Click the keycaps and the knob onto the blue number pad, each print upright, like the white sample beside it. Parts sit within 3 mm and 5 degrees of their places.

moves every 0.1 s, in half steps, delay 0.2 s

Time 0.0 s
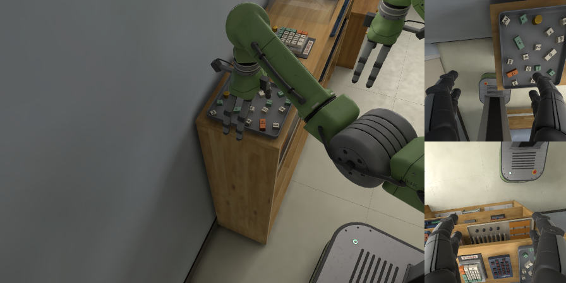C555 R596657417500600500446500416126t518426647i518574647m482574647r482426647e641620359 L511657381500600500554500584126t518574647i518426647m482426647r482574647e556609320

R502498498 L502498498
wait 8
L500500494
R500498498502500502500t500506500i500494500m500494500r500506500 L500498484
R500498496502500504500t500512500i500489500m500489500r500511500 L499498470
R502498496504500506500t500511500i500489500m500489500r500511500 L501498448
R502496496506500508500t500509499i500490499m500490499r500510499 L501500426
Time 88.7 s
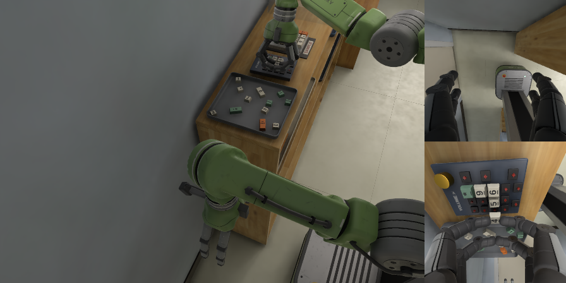C555 R535674436487595471591499459012t518486631i518514631m482506630r482493630e597624400 L496670314500600500543500590126t518574647i518426647m482426647r482574647e566628291

R502498498
hold
hold
hold
hold
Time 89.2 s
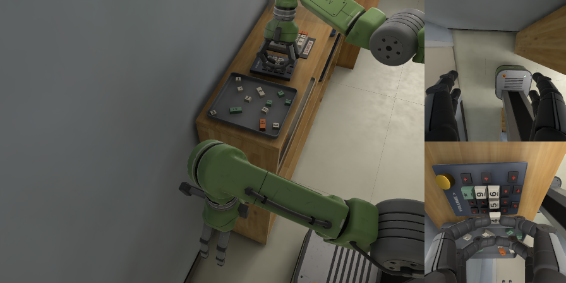C555 R536674436488595471592499460012t518486631i518514631m482506630r482493630e597623400 L496670314500600500543500590126t518574647i518426647m482426647r482574647e566628291

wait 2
R500506498498500502500e500514502
R500512498498500504500
R500516498
R500514500
R502512498
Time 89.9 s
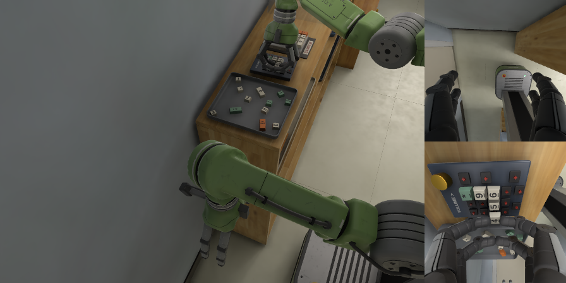C555 R535676436487594470592500460012t518486631i518514631m482506630r482493630e597626400 L496670314500600500543500590126t518574647i518426647m482426647r482574647e566629291

hold
R502500498
hold
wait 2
Rt500502500i500497499m500499500r500501500
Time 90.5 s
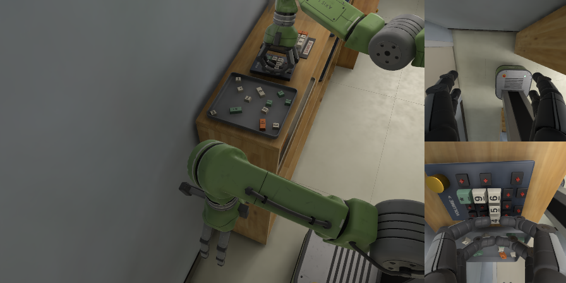C555 R535678436487595470592500460012t518486631i518514631m482506630r482493630e597627400 L496670314500600500543500590126t518574647i518426647m482426647r482574647e566629291

Rt500501500i500499500m500499500r500501500
Rt500499500i500501500m500501500r500499500
Rt500498500i500502500m500502500r500498500
Rt500497500i500503500m500503500r500497500
Rt500497500i500503500m500504500r500496500
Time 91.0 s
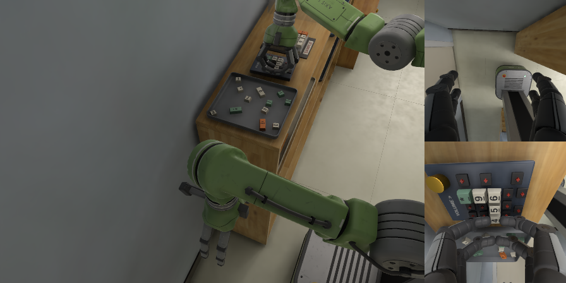C555 R535678436487595470592500460013t518486631i518515631m482507630r482493630e597627400 L496670314500600500543500590126t518574647i518426647m482426647r482574647e566629291

R502492498t500499499m500507500r500493500
R502484498502500498500i500499499
R500486498
R500492500502498500500
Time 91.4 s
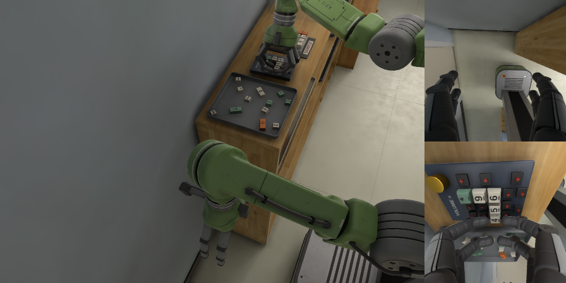C555 R535677436487595470591500460018t518483631i518518631m482513630r482487630e597626400 L496670314500600500543500590126t518574647i518426647m482426647r482574647e566629291

hold
hold
R502498498
hold
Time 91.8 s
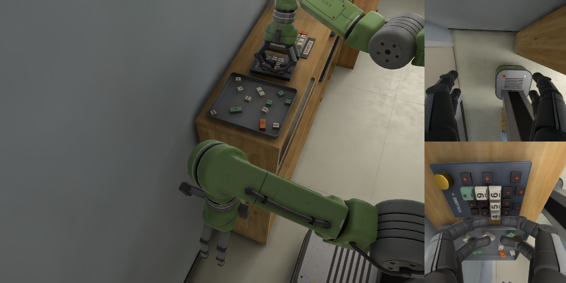C555 R535676436487595471592500460017t518483631i518516631m482515630r482485630e597626400 L496670314500600500543500590126t518574647i518426647m482426647r482574647e566629291

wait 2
R502500498t500506500i500495500m500496500r500504500
R500502496
Rt500505500i500495500m500496500r500504500
R502500496t500501499i500498499m500499499
R502500496t500502498i500495497m500496498r500504498
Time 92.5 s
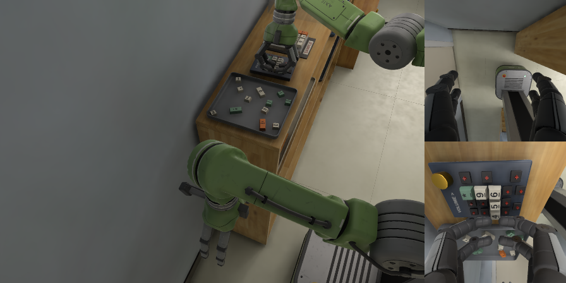C555 R535676436487595471592500460007t518489631i518512631m482512630r482488630e597626399 L496670314500600500543500590126t518574647i518426647m482426647r482574647e566629291

R502502496t500499500i500499500m500500501r500501500
R502504498500500498500t500501500i500497499m500497500r500503499
R502508498t500500501i500501501m500500501r500500501
R502514496t500501500i500498500m500498499r500502500
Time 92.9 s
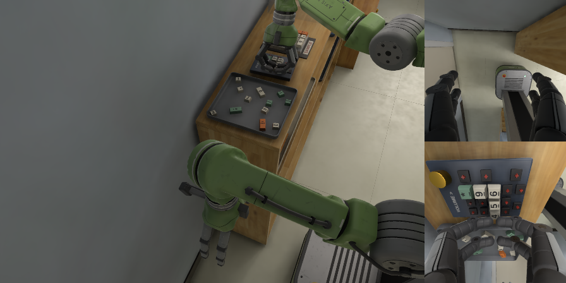C555 R535677435487595471592500460004t518490630i518509629m482510630r482490629e597626399 L496670314500600500543500590126t518574647i518426647m482426647r482574647e566629291

R504522494t500500502i500501502m500501501r500499502
R504532494500500500500r500499501
R504538494t500497504i500504504
R506538494t500496505i500505505
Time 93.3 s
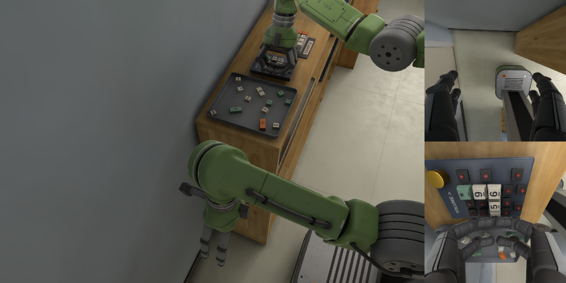C555 R535678435487595473592501460000t518493627i518507627m482510630r482491631e597627399 L496670313500600500543500590126t518574647i518426647m482426647r482574647e566629291

R506534494i500504506
R506524496t500497504i500502504m500497498r500503498
R506514498t500499502i500499502m500494496r500506496
R504500500t500501502i500497501m500492496r500508496
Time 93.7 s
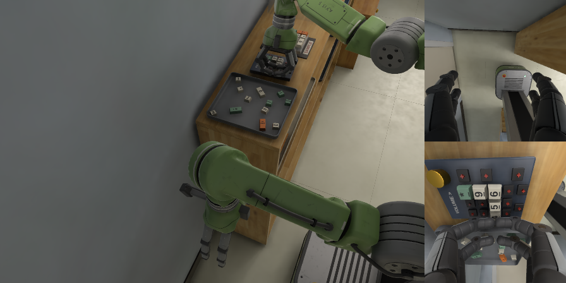C555 R535678435488596475592501460000t518492626i518507626m482509630r482491630e597628398 L496670313500600500543500590126t518574647i518426647m482426647r482574647e566629291

R504488502
R504484502t500502501i500497500
R502484500t500498502i500504503m500504502r500496502
hold
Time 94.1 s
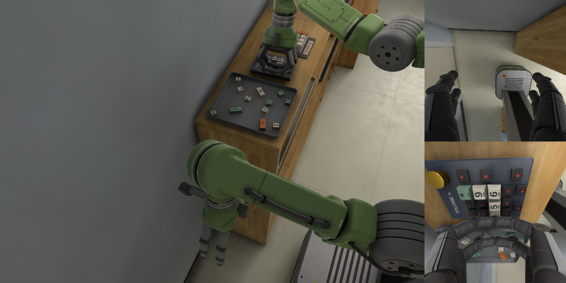C555 R535677436488595472592500460000t518492628i518506628m482506628r482494629e597627399 L495671314500600500543500590126t518574647i518426647m482426647r482574647e566629291

R502496498t500498502
hold
hold
hold
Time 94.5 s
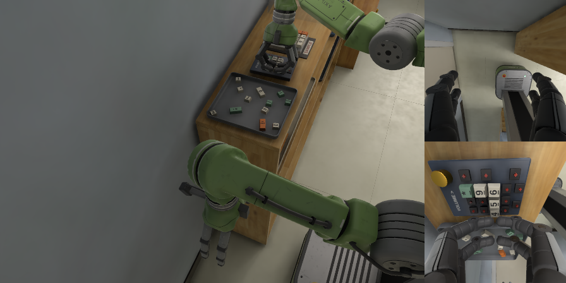C555 R535676435488595472592500460003t518491630i518510630m482510630r482490630e597626399 L496670314500600500543500590126t518574647i518426647m482426647r482574647e566629291

hold
R504498492500492500500t500494500i500506500m500505500r500494500
R508496482500480500500m500506500
R511498470500462500500t500495500
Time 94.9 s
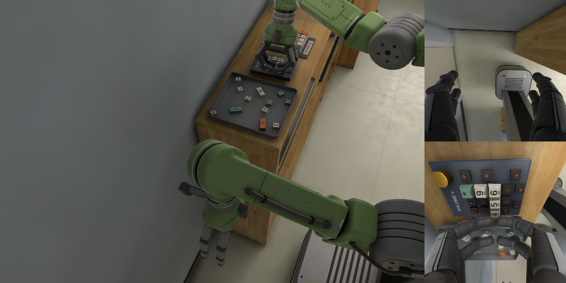C555 R535676435489595471593500462006t518489631i518511630m482511630r482489631e597626399 L496670314500600500543500590126t518574647i518426647m482426647r482574647e566629291

R515498460500450500500
R517498456500442500500i500501500r500499500
R517500454500438500500
R517500454500436500500
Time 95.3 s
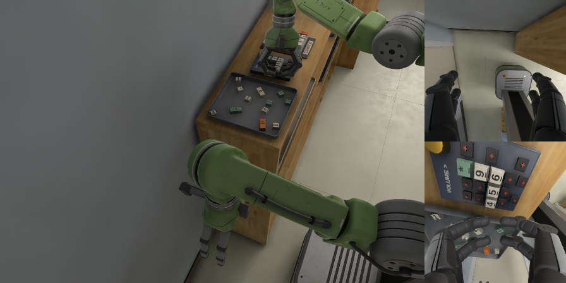C555 R538675429497595469599500489015t518484631i518515630m482516630r482484630e597623397 L496670314500600500543500590126t518574647i518426647m482426647r482574647e566629291

R517498456500436500500
R517498458500438500500
R517500458498438500500
R517500460498436500500e504490480
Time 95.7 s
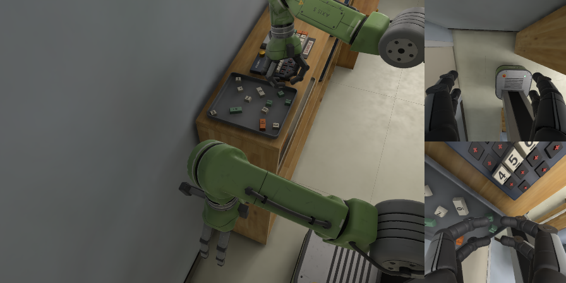C555 R541675420511595472594500535016t518484631i518516630m482516630r482484631e597619393 L496670314500600500543500590126t518574647i518426647m482426647r482574647e566629291

R517500462500438500500e506502480
R515510464500444500500
R511520468500450500500
R508520478500464500500
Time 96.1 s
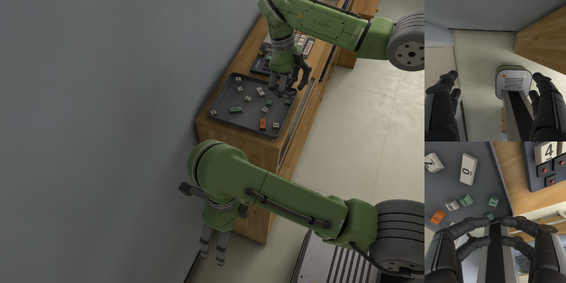C555 R545676412522595479569500572016t518484631i518516630m482516630r482484631e599616388 L496670314500600500543500590126t518574647i518426647m482426647r482574647e566629291

R506516486498478500500
R504508494498490500500
R504502498500496500500
hold
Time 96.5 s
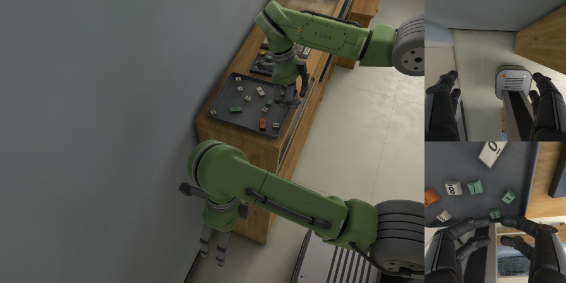C555 R547680407527595484550501587016t518484631i518516630m482516630r482484631e600617385 L496671314500600500543500590126t518574647i518426647m482426647r482574647e566629291

hold
hold
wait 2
R502494500518504490500
R502492498534508479500e482500490
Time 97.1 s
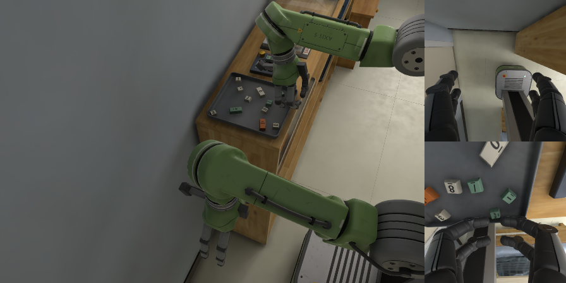C555 R547680407527595485549500587016t518484631i518516630m482516630r482484631e600617385 L496670314500600500543500590126t518574647i518426647m482426647r482574647e566629291

R502496498538510477500
R502504498532508481500
R502504498518504488500
hold
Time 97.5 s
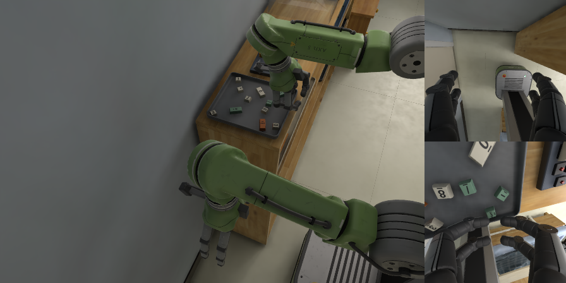C555 R547679408538592503553476582016t518484631i518516630m482516630r482484631e597617384 L496670314500600500543500590126t518574647i518426647m482426647r482574647e566629291

R502500500502500500500
R504500500
hold
hold
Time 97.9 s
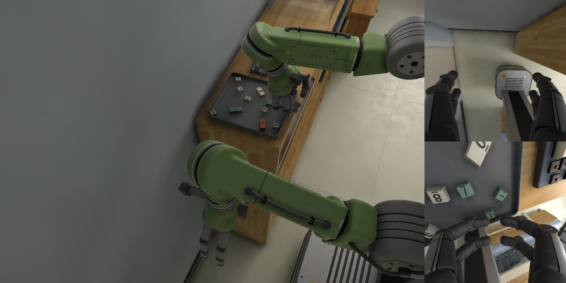C555 R548680408542590508552469579016t518484631i518516630m482516630r482484631e596617383 L496670314500600500543500590126t518574647i518426647m482426647r482574647e566629291

hold
Rt500506500i500495500m500495500r500505500
R502502500
Ri500495500r500505500
R502504500t500504500i500495500m500495500r500505500
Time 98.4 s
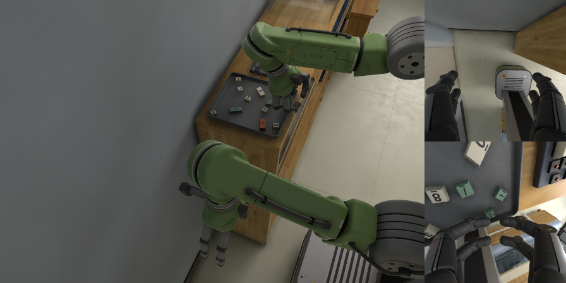C555 R547680408542591508552469579011t518487631i518514631m482514630r482486631e596617383 L496671314500600500543500590126t518574647i518426647m482426647r482574647e566629291

Ri500495500m500495500r500505500
R504504500t500504500i500495500m500495500r500505500
R502504500t500504500i500495500m500495500r500505500
R502506500t500500499i500498499m500498499r500502499
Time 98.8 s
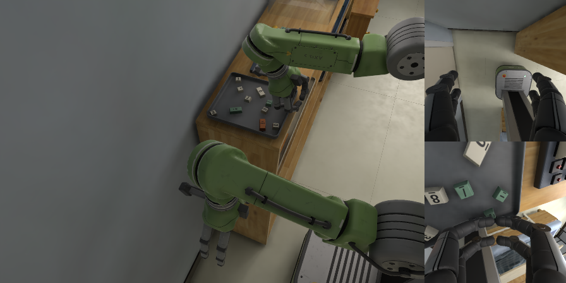C555 R548681408542591508552469579000t518492631i518508631m482508630r482492631e596618383 L496670314500600500543500590126t518574647i518426647m482426647r482574647e566629291

R502506500t500502498i500494497m500494497r500506497
R504508500t500504497i500491494m500491494r500509494
R500506498t500505498i500491495
R498504498r500509495
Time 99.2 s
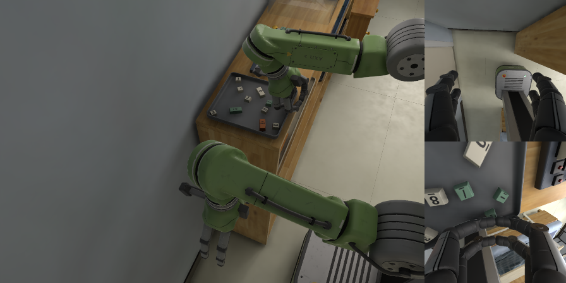C555 R547681408541591508552469579000t518494629i518506630m482506631r482494631e596618383 L496670314500600500543500590126t518574647i518426647m482426647r482574647e566629291

R494504498t500501500i500494497m500495497r500506497
R490504496t500499501i500497499m500498499r500502499
R492504496i500498499
R496504498t500501500i500495497m500495497r500505497
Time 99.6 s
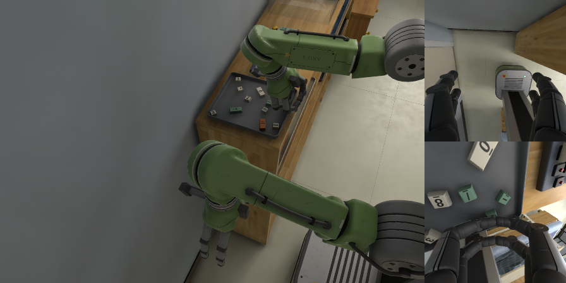C555 R546681408541591508553469579000t518495629i518506630m482506630r482494631e595618383 L496670314500600500543500590126t518574647i518426647m482426647r482574647e566629291

R500500498t500502499i500493495m500493495r500508495
R502496498r500507495
R504490500t500500499i500496498m500496497r500504497
R504486500t500498501i500499500m500499499r500501499
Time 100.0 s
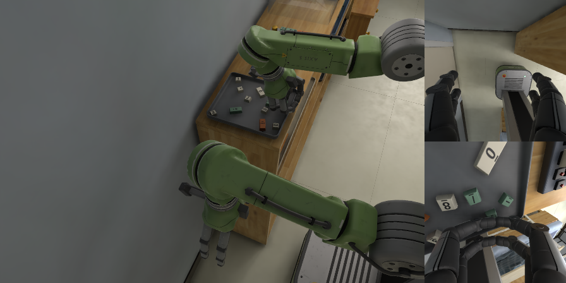C555 R545681407541591508553469579000t518495629i518506630m482506630r482494630e593618383 L496671314500600500543500590126t518574647i518426647m482426647r482574647e566629291

R502488498
Rt500499500i500499499
hold
Rt500503498i500496497m500496497r500504497
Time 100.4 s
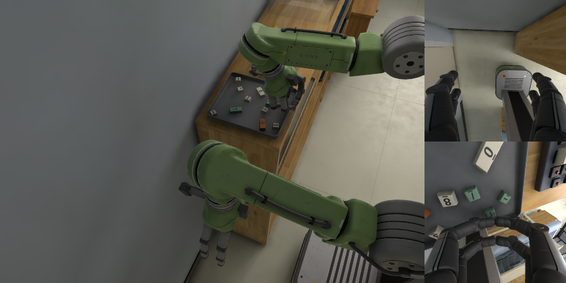C555 R545679407542591508552469579000t518492629i518506630m482507630r482494630e593617383 L496670314500600500543500590126t518574647i518426647m482426647r482574647e566629291

R502498502496500502500t500504498i500495496m500494496r500505496
R502496502482488510500t500500499i500499499m500499498r500501498
R504496504468476519500t500493502i500507501m500507501r500493501
R504498504464474519500t500489502i500512502m500512502r500488502
R504502504468478515500
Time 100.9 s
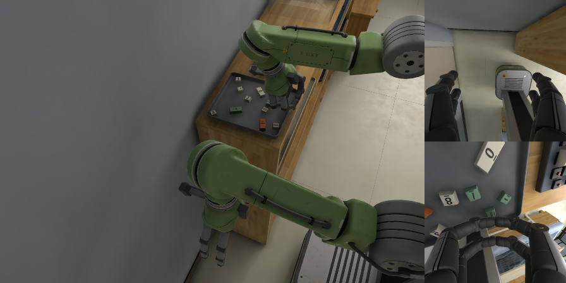C555 R545679407537593502549478585000t518492629i518506629m482507629r482493629e596617384 L495671314500600500543500590126t518574647i518426647m482426647r482574647e566629291

R502502502480488510500
R502502500490496504500t500499500m500502500r500498500
hold
Rt500501500
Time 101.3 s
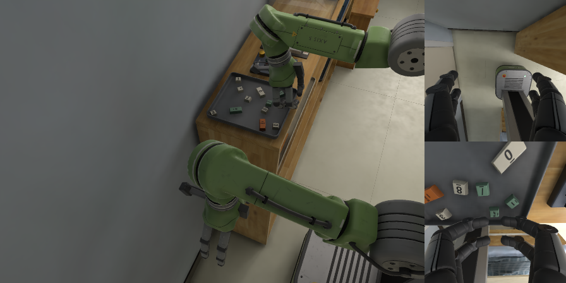C555 R545679408529595488539500592019t518482630i518517631m482518631r482483631e598617386 L496670314500600500543500590126t518574647i518426647m482426647r482574647e566629291

Ri500499500m500499500
Rr500501500
Rt500501500
Rm500499500
hold
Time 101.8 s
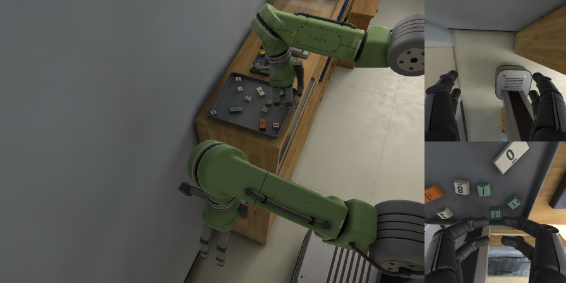C555 R545679408529595488539500592017t518484630i518517631m482516630r482483631e598617386 L496670314500600500543500590126t518574647i518426647m482426647r482574647e566629291

hold
R502510500502498502500
R502520502
R502520500
R500510500
hold
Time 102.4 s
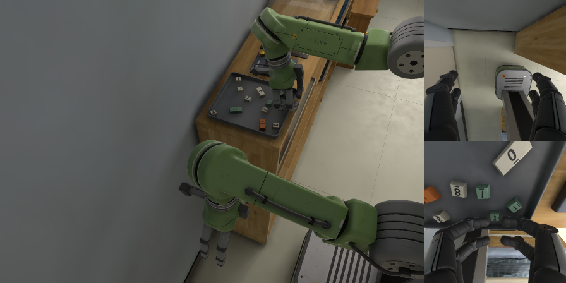C555 R545682408528595489538500593017t518484630i518517631m482516630r482483631e598619385 L496670314500600500543500590126t518574647i518426647m482426647r482574647e566629291

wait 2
Rt500502500i500497500m500497500r500503500
Rt500504500i500495500m500495500r500505500
Rt500504500i500495500m500495500r500505500
Rt500504500i500495500m500495500r500505500
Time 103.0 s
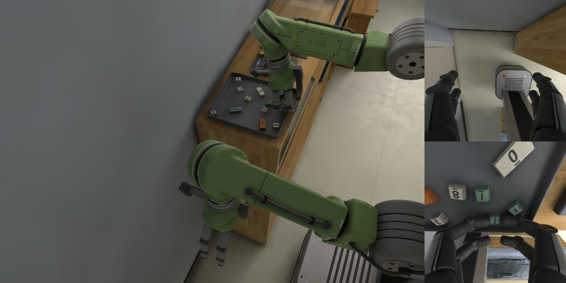C555 R545683408528595489538500593014t518485630i518515631m482515630r482485631e598620385 L496670314500600500543500590126t518574647i518426647m482426647r482574647e566629291

Rt500499500i500499499m500495500r500505500
Rm500495500r500505500
Rm500495500r500505499
Rt500502499i500497499m500499499r500501499
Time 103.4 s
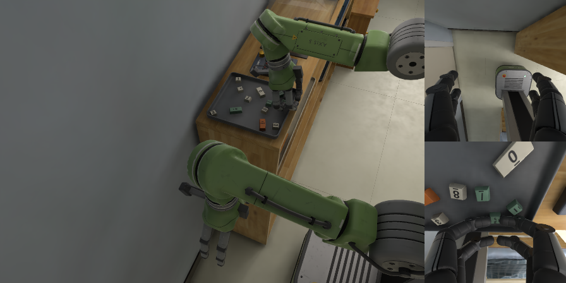C555 R545683408528595489538500593012t518486631i518514632m482509631r482491631e598620385 L496671314500600500543500590126t518574647i518426647m482426647r482574647e566629291

Rt500504498i500495498m500498498r500502498
R502496500
R502492500r500503499
R502492498m500498499r500503499
hold
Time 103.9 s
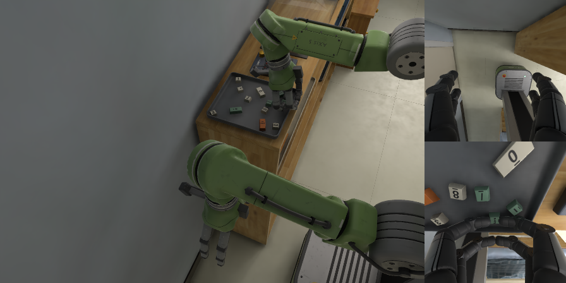C555 R545683408528595489538500593012t518486631i518514631m482507630r482493630e598619385 L496671314500600500543500590126t518574647i518426647m482426647r482574647e566629291

hold
Rt500503499r500501499
R502498500
R502492498500510500500
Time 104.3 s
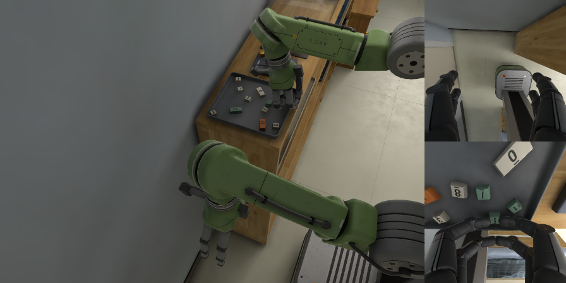C555 R545682408528595489538500593012t518486631i518514631m482507630r482494630e598619385 L496671314500600500543500590126t518574647i518426647m482426647r482574647e566629291

R502482498500522500500r500502499
R500472496500540500500
R496466496500554500500
R492476504500564500500
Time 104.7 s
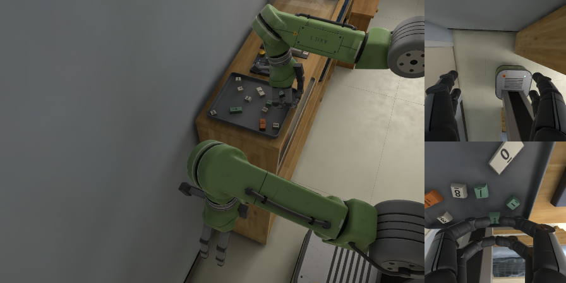C555 R545680407527595486548500588012t518486631i518514631m482507630r482493630e598619386 L496671314500600500543500590126t518574647i518426647m482426647r482574647e566629291

R488490516500568500500
R481498536500568500500e486508524
R473500557500568500500e479500532
R469500569500568500500
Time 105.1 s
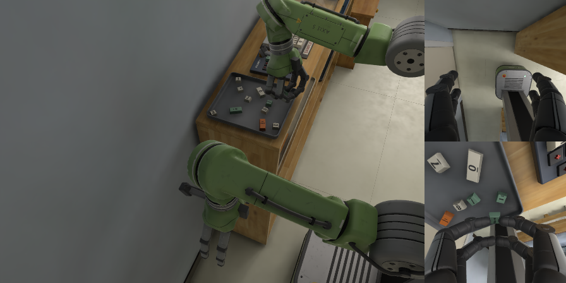C555 R541676410516595474586500552012t518486631i518514631m482507630r482493630e598620389 L496670314500600500543500590126t518574647i518426647m482426647r482574647e566629291

R469500573500568500500
R467496575500570500500
R469494575500568500500t500504498
R471490571502562502500
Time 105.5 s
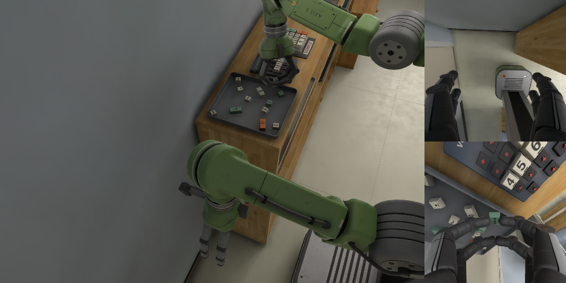C555 R534676425502595468600499504012t518486631i518514631m482507630r482493630e593622398 L496671314500600500543500590126t518574647i518426647m482426647r482574647e566629291

R475488560502554502500
R483490542502540500500
R491494526502524500500
R498498510502512502500
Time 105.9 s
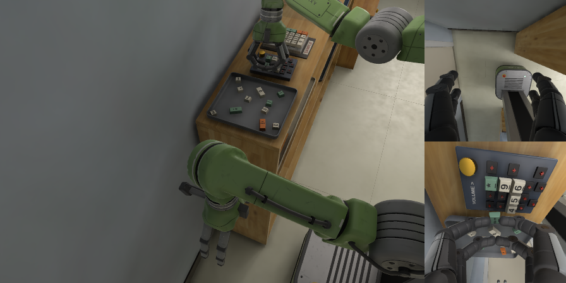C555 R528674438491595470595499468012t518486631i518514631m482507630r482493630e590625404 L496670314500600500543500590126t518574647i518426647m482426647r482574647e566629291

R500498502
hold
R502498498500500500500
hold
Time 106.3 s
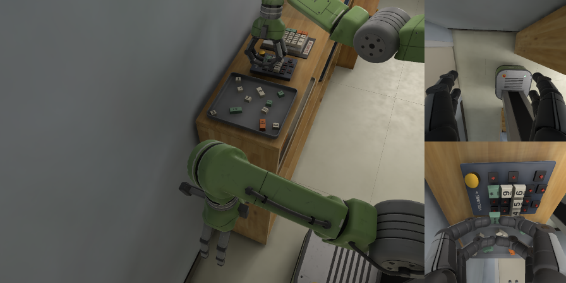C555 R527674440488595471592500460012t518486631i518514631m482507630r482493630e590625405 L496670314500600500543500590126t518574647i518426647m482426647r482574647e566629291

hold
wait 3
R500504498
R498512498
R500516500
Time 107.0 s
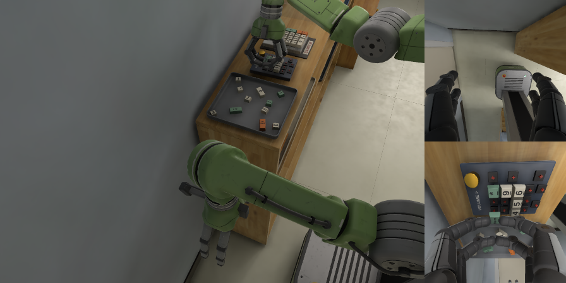C555 R527674440488595471592500460012t518486631i518514631m482507630r482493630e590625405 L496670314500600500543500590126t518574647i518426647m482426647r482574647e566629291

R502516500
R502510498
hold
R502500498
